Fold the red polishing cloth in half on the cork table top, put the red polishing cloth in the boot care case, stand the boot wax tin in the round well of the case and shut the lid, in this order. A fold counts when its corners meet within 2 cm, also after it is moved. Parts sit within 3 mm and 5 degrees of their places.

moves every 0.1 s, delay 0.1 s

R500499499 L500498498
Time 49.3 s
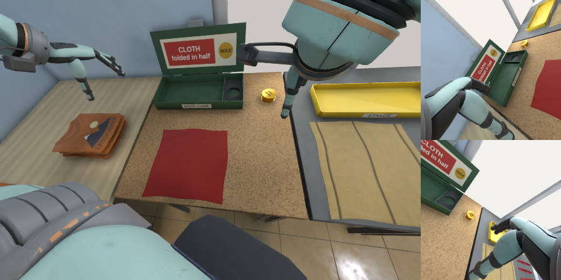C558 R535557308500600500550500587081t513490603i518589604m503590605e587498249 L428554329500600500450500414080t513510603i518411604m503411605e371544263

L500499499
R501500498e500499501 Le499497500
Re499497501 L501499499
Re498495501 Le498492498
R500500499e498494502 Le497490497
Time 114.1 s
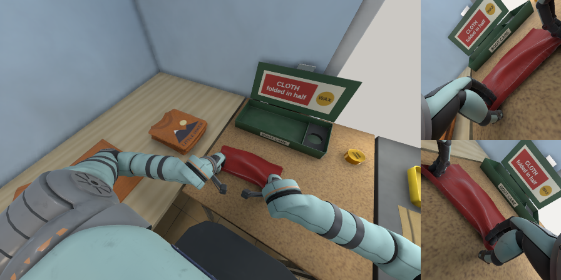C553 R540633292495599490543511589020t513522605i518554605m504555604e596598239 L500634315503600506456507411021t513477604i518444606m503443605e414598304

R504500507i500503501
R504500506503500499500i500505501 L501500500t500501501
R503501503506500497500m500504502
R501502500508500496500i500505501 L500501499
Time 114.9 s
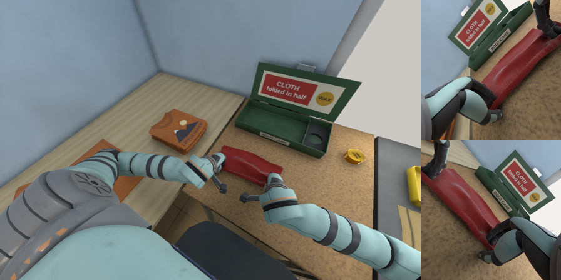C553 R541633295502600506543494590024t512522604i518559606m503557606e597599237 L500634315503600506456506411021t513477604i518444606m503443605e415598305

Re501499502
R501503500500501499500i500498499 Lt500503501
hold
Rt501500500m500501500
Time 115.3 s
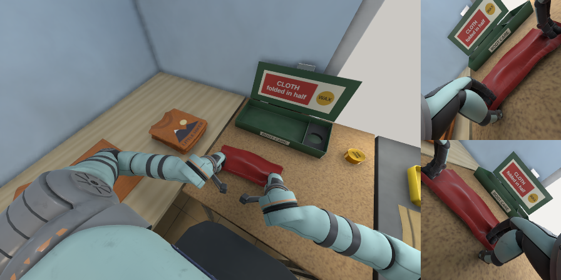C553 R541633295503600506544494590024t512522604i518558605m503559606e596599238 L500633315503600505456506411021t513477604i518444606m503443605e415598305

Rt500503500i500497500m500497500 Lt500499500i500504499m500502500
R502502501t500504500i500495500m500494499 L501502500t500496500i500505499m500505500
R502501502i500495500 L501501501
R502501503t500505500i500495500m500495500 L501501503t501496500i500502500
R503501503t500506500m500497500 L502501504t501495499i500502500
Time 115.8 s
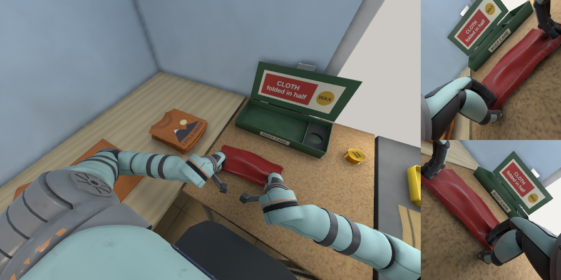C553 R541633295503600506544494590020t512520605i518553605m503553605e597599238 L500633316503600505456506411017t512478605i518448605m503448605e415598305

R503501503t501506499i500498500m500499500 Lt501486497i500506499m500503499
R503501503t501514497i500493498m500497499 L501501503t502479493i500511496m500505498
Rt500509499i501500500m500499500 Lt502479493i499511496m500505498
Rt500509499i500501500 Lt501492497i500504498m500503499
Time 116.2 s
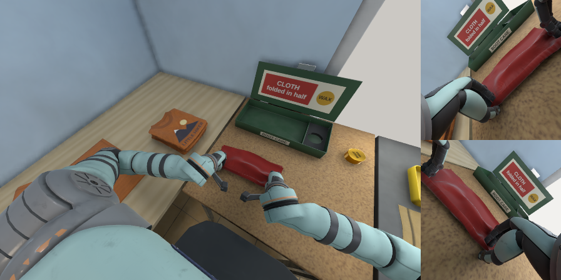C553 R542633296503600505544494590012t513524605i518548605m503550605e597598238 L500633317503600506456506411000t513466602i518454603m503452604e415598305

Rt500506499 Lt501497499i500503499m500501500
Rt500507499 Lt501498500i500502500
Ri500501500 Lt500499500
Rt500507499i500498500m500497500
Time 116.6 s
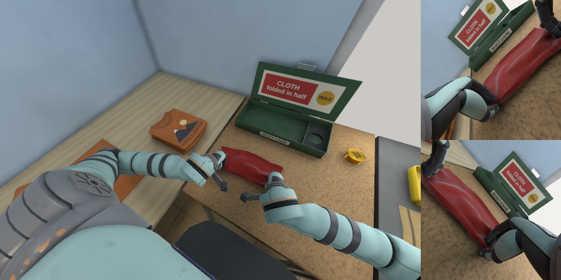C553 R542633296503600506544494590011t513527605i518551605m503551605e597598238 L500633316503600506456507411000t513466602i518454604m503452604e415598305

Rt500507499i500495500m500495500 Lt501497499i500503499m500501500
Rt500506500m500495500 L501501499t501496499i500504499m500502500
Rt500505500i500495500m500494500
R500501499t500505500i500495500m500494500 L500501499
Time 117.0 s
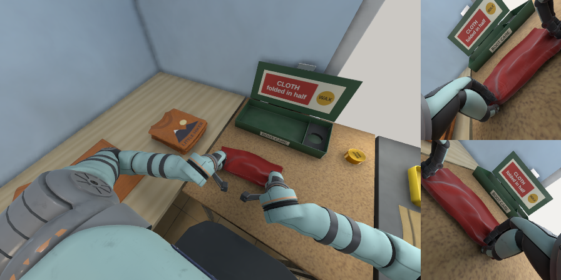C553 R542633296503600506544493590002t513532605i518546605m503547606e597598238 L500633316503600506456507411000t513466602i518454604m503453604e415598305

Rt500506500i500495500m500494500 Lt501495499
Rt500507499i500494499m500499499
Rt500506499m500498499 L500502499
Rt501509497i499494498m501495498 Li499505498m501502499
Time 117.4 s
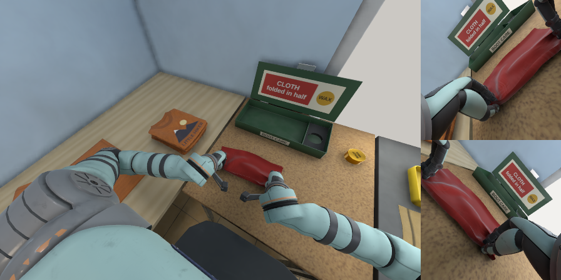C553 R542633296503600506544493590000t512533606i518544606m503545606e597598238 L501633317503600506456507411000t513466603i518454604m503453604e415598305

Rt501513495i499492497m501494498
Rt501516494i499490496m501493497
R501501500
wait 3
R501498501 L500498499500500500500
R501495502501500499500 L500494499501499500500
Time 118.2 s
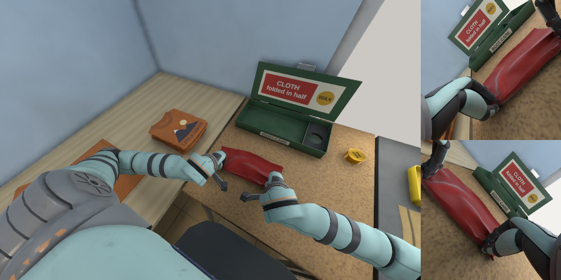C553 R542633296503600506544493590000t513533606i519543606m504544606e597598238 L501633317503600506456507411000t513465603i517454604m504453604e415598305

R502486504502500499500 L501486502502499499500t501495498
R504477505503500499500 L502477504502500499500
R505470508e503489509 L504469508
R507465512e503485513 L506464512501500500500
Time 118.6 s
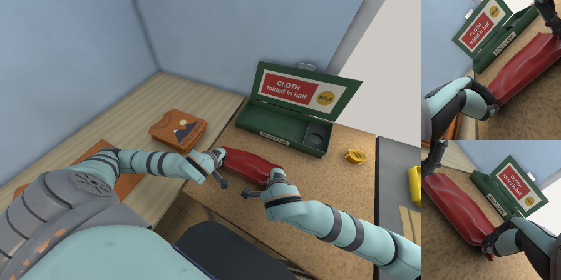C553 R543626298504600509544490589000t513533605i519543606m504543605e597596240 L501626318504600508456509410000t513465603i517454604m504454604e417597307

R508463515e502484514 L508462515
R508464516e502484515 L509463516
R510466517500501500500 L512466518500501500500
R513468519499502501500 L515468522499502501500
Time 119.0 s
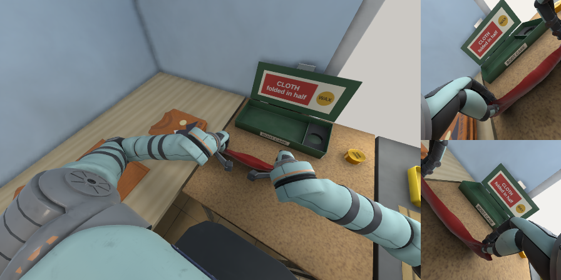C553 R547610305504600509544490589000t513533605i519543606m504543605e598589246 L505610326504600509456510411000t513465603i517454604m504454604e424592315

R515471521499502501500 L517471525499502501500
R516474522499503500500 L519474526499503500500
R516474523499504500500 L520475526499503500500
R516474523499503501500 L520474527499503501500
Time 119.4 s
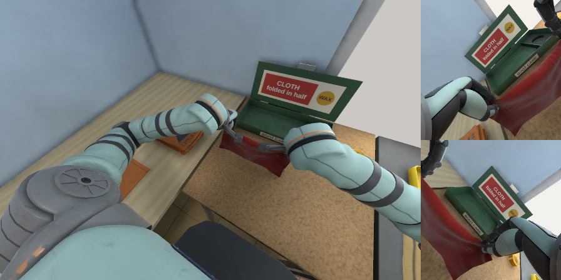C553 R553598315504600506548493588000t513533605i519543606m504543605e598580252 L512598337503600506453507412000t513465603i517454604m504454604e433584323

R517476523500503501500 L520475527499503501500
R518478524500503501500 L520478528499503500500
R519483526499502501500 L520483529500502500500
R520489529 L521489531500501500500
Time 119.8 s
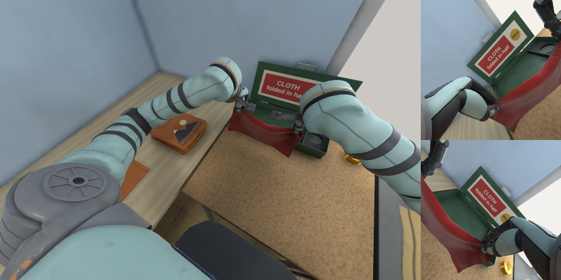C553 R561589327502600504551496586000t513533605i519543606m504543605e597573257 L521589350502600503449504414000t513465603i517454604m504454604e442577328

R521493532500501500500 L521493533499501500500
R522496534499500500500 L521496534499500501500
R522497534499500501500 L522498534
R522497533 L522498534500500500500
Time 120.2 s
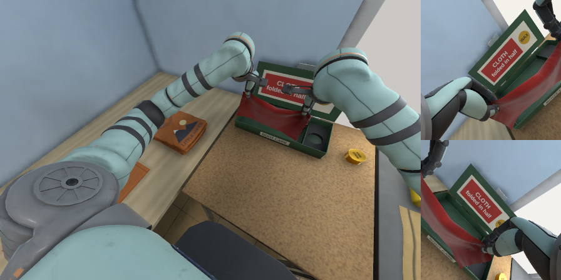C553 R570586342501600501552499585000t513533605i519543606m504543605e594567261 L531586366501600501448501415000t513465603i517454604m504454604e454574330

R521497533500500500500 L521498533500500500500
R521497532 L520498532
R519499528501500500500 L518500529501500501500
R516502524 L516502524
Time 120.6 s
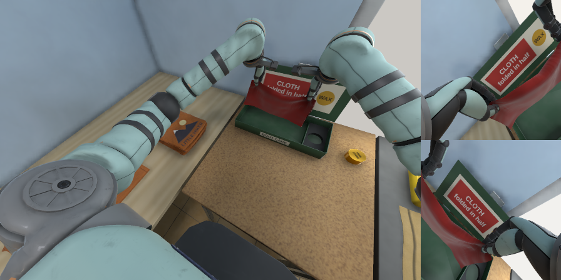C553 R579586357500600499552501585000t513533605i519543606m504543605e586559267 L540586381500600499448500415000t513465603i517454604m504454604e467567331

R514503521501500500500 L513503521
R512503518 L511504518
R508502512 L508504512
R505501506 L504502507
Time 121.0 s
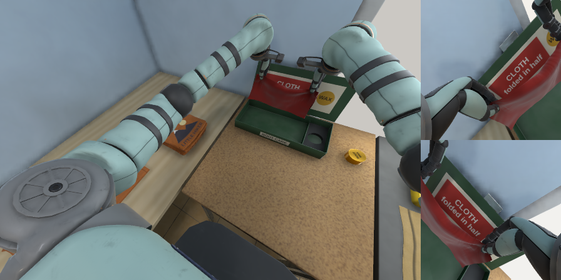C553 R585587367499600499552501585000t513533605i519543606m504543605e575551273 L546587390500600499448499415000t513465603i517454604m504454604e475563330

L502500502
R501499497
hold
hold
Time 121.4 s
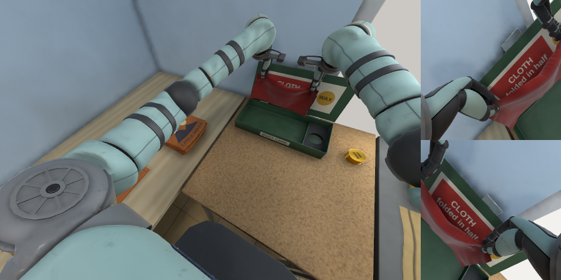C553 R586588368500600500552500585000t513533605i519543606m504543605e573549273 L547588392500600500448500415000t513465603i517454604m504454604e476562329

hold
hold
hold
hold
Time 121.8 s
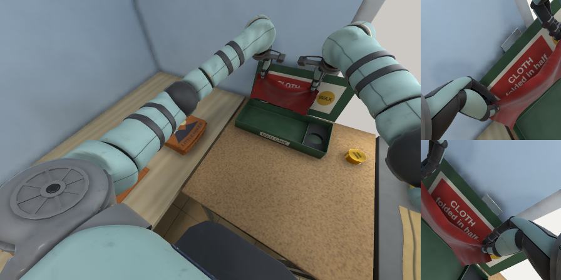C553 R586588368500600500552500585000t513533605i519543606m504543605e573549273 L547588392500600500448500415000t513465603i517454604m504454604e476562329

hold
hold
hold
R499498496
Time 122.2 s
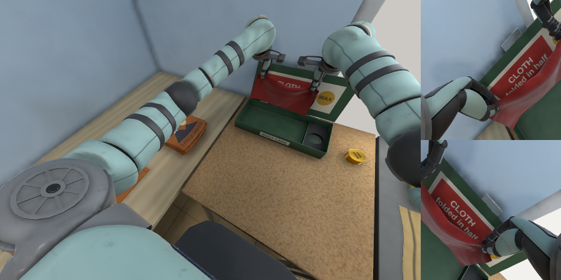C553 R586588368500600500552500585000t513533605i519543606m504543605e573549273 L547588392500600500448500415000t513465603i517454604m504454604e476562329

hold
hold
hold
hold
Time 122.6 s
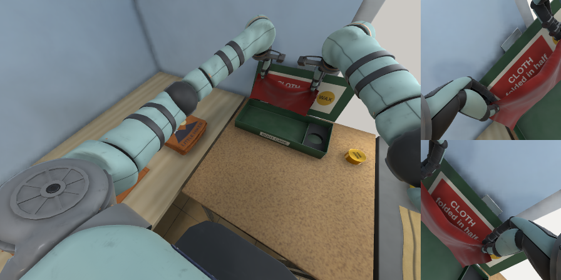C553 R586588368500600500552500585000t513533605i519543606m504543605e573549273 L547588392500600500448500415000t513465603i517454604m504454604e476562329

hold
hold
hold
hold
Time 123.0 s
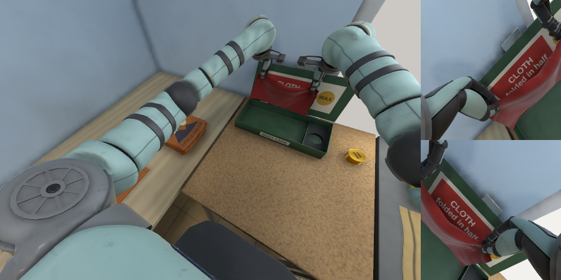C553 R586588368500600500552500585000t513533605i519543606m504543605e573549273 L547588392500600500448500415000t513465603i517454604m504454604e476562329

R501502496501500499500 L501502498500500499500
R502508496502500498500 L502507498501500499500
R503515496503500498500 L503515499503500498500
R504521497504500498500 L505522500504500497500
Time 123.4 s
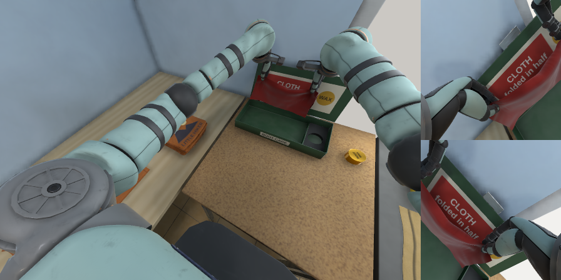C553 R587592369502600503552497585000t513533605i519543606m504543605e576553272 L548592392502600502448503415000t513465603i517454604m504454604e475565329

R504523497503500498500 L504524500503500498500
R502522496502500499500 L502523498
R498520493500500501500 L499521495500500500500
R495516490497500502500 L496518492498500502500
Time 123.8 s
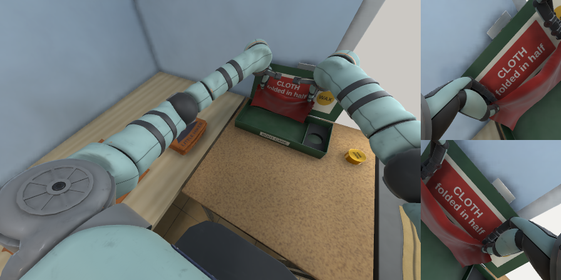C553 R588602368503600505552494585000t513533605i519543606m504543605e578560270 L549603392503600504448505415000t513465603i517454604m504454604e475571327

R492513486495500503500 L493513487495500503500
R490511481493500504500 L489510482493500504500
R489512479492500505500 L488511480492500505500
R488515478492500505500e506510495 L488514479492500505500
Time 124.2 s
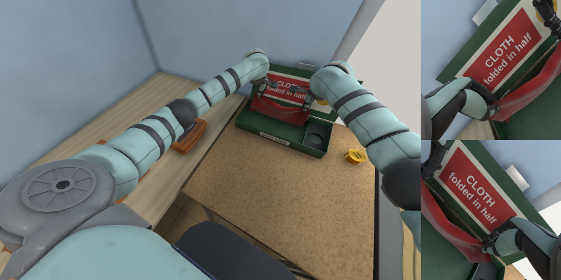C553 R584609361498600495552505585000t513533605i519543606m504543605e581566268 L545610385497600495448494415000t513465603i517454604m504454604e472575327

R488518478492500505500e505511494 L488517479492500505500
R488519479492500505500e501511495 L488518479492500505500
R488519480493500505500 L488518480492500505500
R489519480493500505500 L489518481492500505500
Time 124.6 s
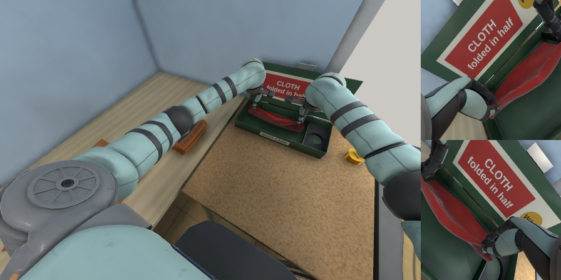C553 R578618352491598484551518584000t513533605i519543606m504543605e583572265 L539619376490598483449480416000t513465603i517454604m504454604e468580325

R490519481492500505500 L490517482493500504500
R491518483493500505500 L491516484493500504500
R492515486494500504500 L491514486494500504500
R493511488495500503500 L493511488496500503500
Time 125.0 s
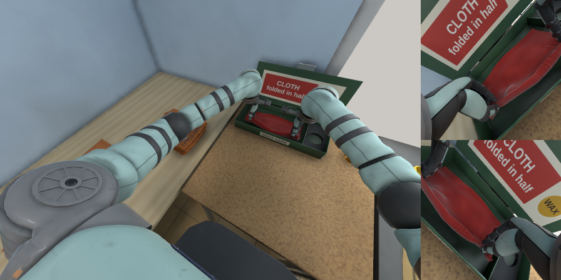C553 R574627345484595474550531581000t513533605i519543606m504543605e583577263 L535626369484595473451469419000t513465603i517454604m504454604e466584324

R495506491497500502500 L495507491497500502500
R497503494 L497503494498500501500
R499501496499500500500
hold
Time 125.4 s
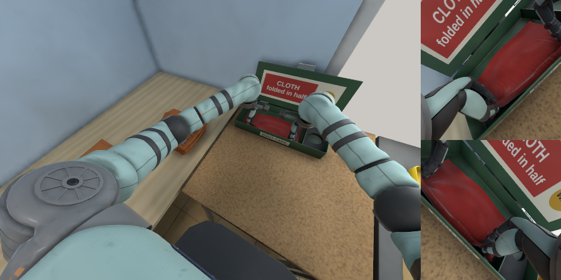C553 R573629343483594471549534580000t513533605i519543606m504543605e583578263 L534629367482594470451465420000t513465603i517454604m504454604e466586323

hold
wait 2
R501497499t501513495i498493497m500497498 Lt501497499i500504499m500500501
Rt500503498i499502500m499504500 L500497499t500503500i500498500m499495501
R500496500t500491499i499511500m499512500 L501496500t500511502i500491501m499490502
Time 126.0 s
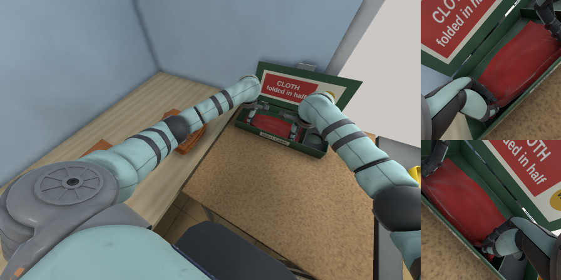C553 R573629343483594470549534580000t513534605i518544606m504543605e582578263 L534629367482594470451465420000t513466603i517454605m504454604e466585323

R500495500501500500500t500487500i500514500m500514500 L501496501t500513502i500488501m500489501
R501495500t500486500i500513499m500512500 L501496501
R502495501t500492500i500507499m500506500 L501495501501501500500
R501492501501500500500t500497500 L501492502m500499500
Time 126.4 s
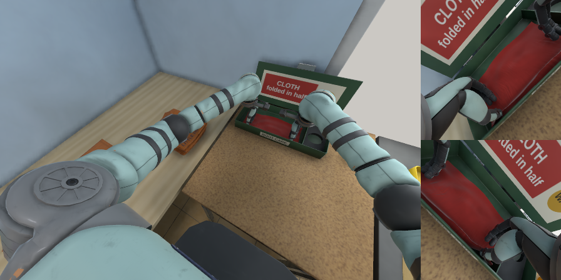C553 R573628344483594471549534580022t512522605i518557605m503557605e582577264 L534628368482594470451466420022t513478605i517443605m504443605e467584324

R501488501502500499500 L501488502502500499500
R503483502504500498500 L502483502504500498500
R503480503506500497500 L502480503506500496500
R503478503509500494500 L503478504509500494500
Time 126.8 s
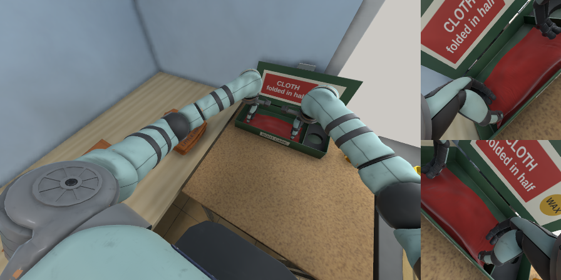C553 R574623345485596475550529582025t512520605i518558605m503558605e584576263 L535623369484596475450470419024t513479605i517442606m504442605e465583325

R503478504512500493500 L503478504512500493500
R502479504513500493500 L503479504513500492500
R503481503512500493500 L503481504512500492500
R502486502509500494500 L502485502509500494500
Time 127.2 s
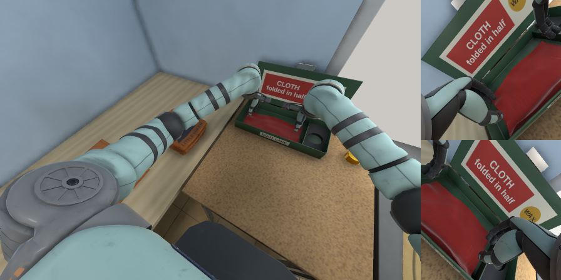C553 R576614349495600493552509585025t512520605i518558605m503558605e590576260 L537614373495600493448491415024t513479605i517442606m504442605e460584325

R501491501506500496500 L501490501506500497500
R501494500
hold
hold
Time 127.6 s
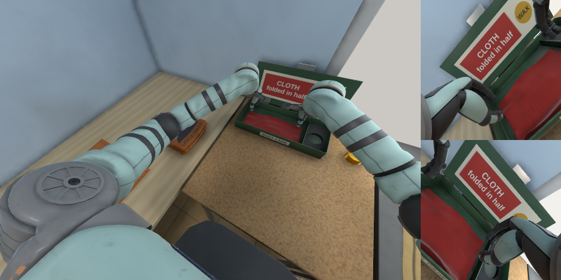C553 R577611350500600500552500585025t512520605i518558605m503558605e591576259 L538611374499600500447500415024t513479605i517442606m504442605e459584325

L500498499500500499500
hold
L500498498
hold
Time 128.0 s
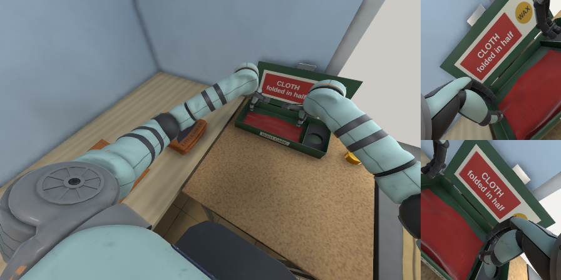C553 R577611350500600500552500585025t512520605i518558605m503558605e591576259 L538611374500600500447500415024t513479605i517442606m504442605e459584325

hold
R505499495t500498500i500502501m500503500 L496499502
R513500491t500492500i500508501m500508500 L492500507
R523501485t500487500i500513500m500513500 L486501512
R531501479t500483500i500517500m500517500e524502480 L481501517
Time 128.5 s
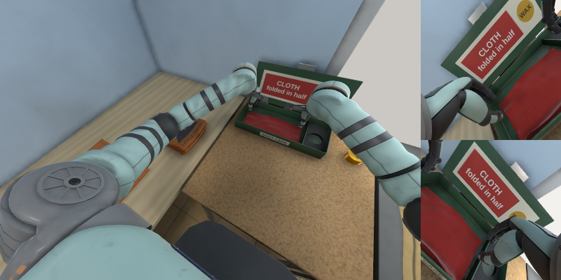C553 R581611347500600500552500585033t512517605i518562606m503562605e595578255 L535611376500600500447500415024t513479605i517442606m504442605e456584326

R536501477t500483500i500517500m500517500 L478502520
R538502476 L477502521
R538502476 L476502521
R539502476 L476502521
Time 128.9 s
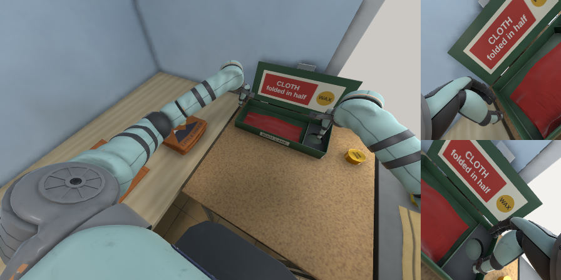C553 R597613338500600501552500585069t512499605i518581606m503581605e606579244 L525613386500600500447500415024t513479605i517442606m504442605e451583327

R539502476 L476502522
R538502476 L476503522501499501500
R536502477 L477502520
R534502478 L479502518
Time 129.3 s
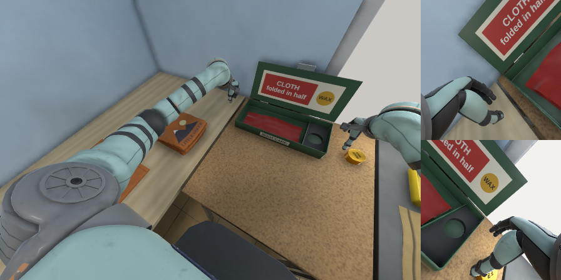C553 R615614328500600500552500585072t512497605i518582606m503581605e614579232 L515615396500600500448500415024t513479605i517442606m504442605e447581327

R525501483 L484501514
R515500489 L490500508
R507499495 L495499503
R502498498
